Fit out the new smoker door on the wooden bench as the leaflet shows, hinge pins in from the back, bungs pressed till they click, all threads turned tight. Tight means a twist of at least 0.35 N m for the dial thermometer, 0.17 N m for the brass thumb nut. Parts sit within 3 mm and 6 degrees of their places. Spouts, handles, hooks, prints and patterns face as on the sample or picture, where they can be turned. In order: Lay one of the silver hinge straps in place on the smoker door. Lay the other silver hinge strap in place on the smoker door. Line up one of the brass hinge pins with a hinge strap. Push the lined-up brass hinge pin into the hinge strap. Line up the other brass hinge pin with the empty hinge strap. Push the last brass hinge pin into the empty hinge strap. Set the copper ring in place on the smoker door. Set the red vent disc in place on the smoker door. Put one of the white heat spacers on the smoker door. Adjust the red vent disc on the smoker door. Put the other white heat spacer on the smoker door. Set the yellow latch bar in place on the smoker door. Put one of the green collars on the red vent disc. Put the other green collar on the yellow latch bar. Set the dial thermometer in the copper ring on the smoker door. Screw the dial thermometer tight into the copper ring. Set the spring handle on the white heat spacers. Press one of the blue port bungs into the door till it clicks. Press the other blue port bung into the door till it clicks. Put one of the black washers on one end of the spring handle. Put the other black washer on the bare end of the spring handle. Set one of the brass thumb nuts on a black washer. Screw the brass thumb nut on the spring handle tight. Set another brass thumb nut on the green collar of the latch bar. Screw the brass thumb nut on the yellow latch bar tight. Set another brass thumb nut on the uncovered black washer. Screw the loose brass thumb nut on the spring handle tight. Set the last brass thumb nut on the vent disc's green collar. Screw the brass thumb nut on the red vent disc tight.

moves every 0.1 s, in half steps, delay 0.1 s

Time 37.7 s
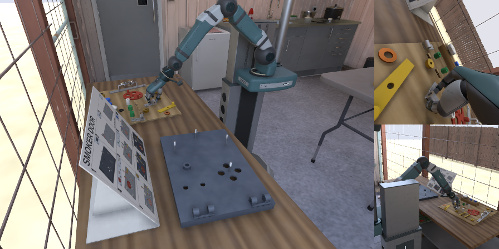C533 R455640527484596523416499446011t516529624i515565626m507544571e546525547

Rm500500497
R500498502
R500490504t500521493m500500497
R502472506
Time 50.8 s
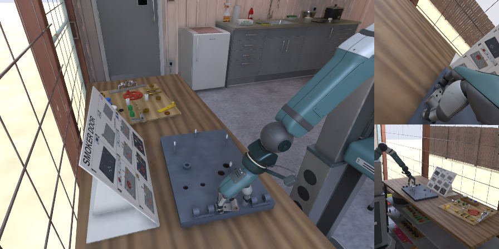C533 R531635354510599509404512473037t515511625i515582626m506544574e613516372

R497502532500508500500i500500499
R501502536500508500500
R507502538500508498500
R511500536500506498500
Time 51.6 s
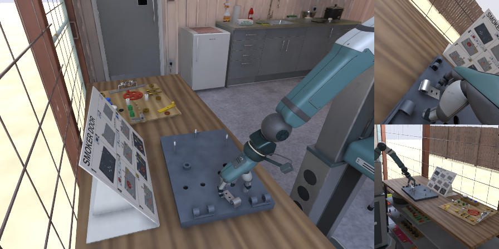C533 R535635367511599508402512483037t515511625i515582625m506544574e615514377

R506488506t500506500i500499501
R496476496500500502500i500494500
R492472478498498510500t501508499i501491499m500500497
R493476464498494516500t501508499i501490499
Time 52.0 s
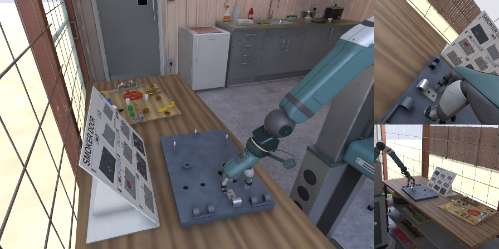C533 R535631367507600507402508483027t515518624i515576625m506544573e619512377

R497484466498494516500t500503500i500496500m500500501
R498490478498498510500t500505499i500495499m500500502
R498494488498500504500t499498500i499502500m500500502
Rt500506499i500494499m500500499
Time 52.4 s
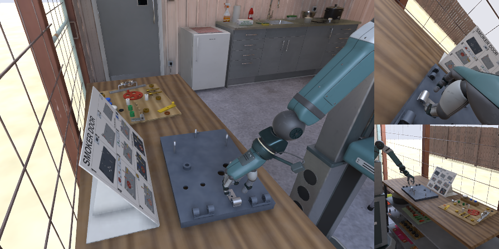C533 R534629362499600505402500480018t516523624i516570625m506544573e621511376

Rt499498501i499502501m500500501
Rt500498501
R500502498
R502506492502496500500
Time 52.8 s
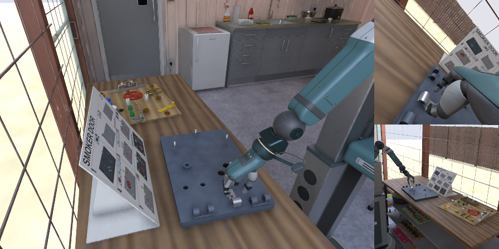C533 R534629361499600505402500480020t515522624i515571625m506543574e621511376

R502514488502494502500
R502524490
R502528496
R500524498
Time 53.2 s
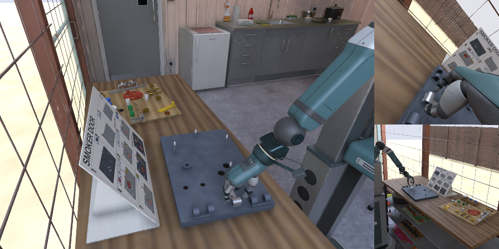C533 R535633359498600506403500477021t515522625i515572625m506543574e618513375

R500516498
R500508500
R500502500
hold
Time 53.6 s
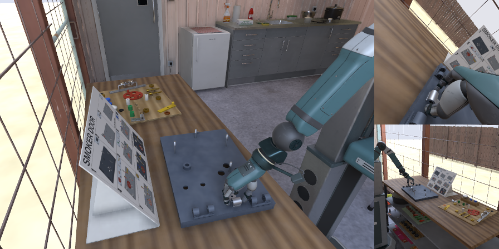C533 R535636359498600506403500478021t515522625i515572625m506543574e617514374

Rt500506500i500495500
hold
Rt500506500i500494500
Rt500505500i500494500
Rt500505500i500494500
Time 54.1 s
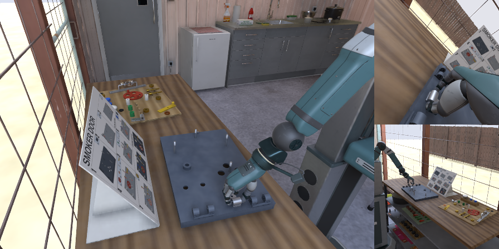C533 R535636359498600506403500478012t515528625i515566626m506543574e617514374

Rt500505500i501494500
Rt500507498i501492498m500500499
Rt501515495i502485495m500500497
Rt502521492i503480492
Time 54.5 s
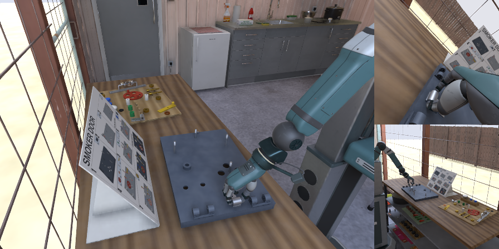C533 R535635359498600506403500478009t515529625i515563626m506543574e617514374

Rm500500497
Rt502522493i503480493m500500497
Ri503481493m500500497
Rm500500497
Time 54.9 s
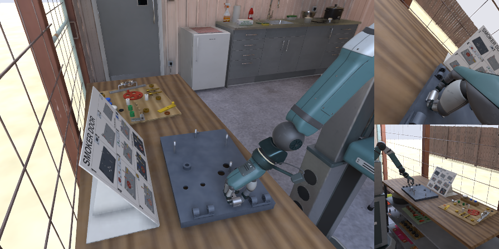C533 R535635359498600506403499477007t515531624i515561625m506544569e617514374

R500500500
R498494502m500500497
R490486502
R466482507502500500500m500500497
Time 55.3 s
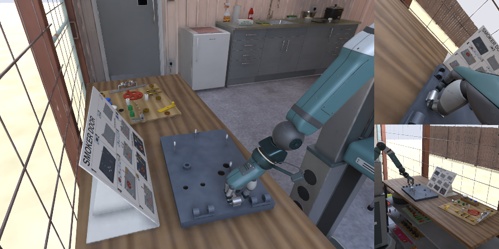C533 R534634359498600506403500478007t515531624i515561625m506544566e617513375

R442484511
R426486511502500500500m500501497
R424488507502500502500
R430496497
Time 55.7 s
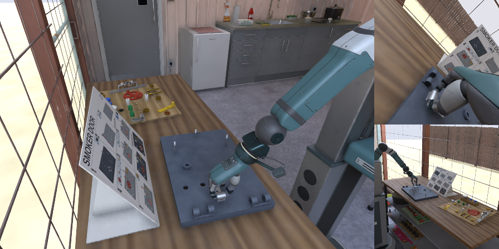C533 R521631361499600508403500478007t515531624i515561625m507545563e613516375

R440502485
R454504483498500500500
R472502488
R486500496
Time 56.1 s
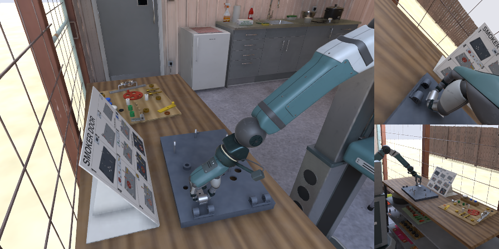C533 R509632358499600507403500478007t515531624i515561625m507545563e605524374

hold
hold
R502498500
hold
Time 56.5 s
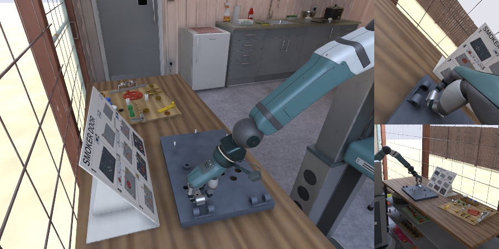C533 R508632358498600507403500478007t515531624i515561625m507545563e604524374

hold
R502508500
R504516498498502502500
R504516496
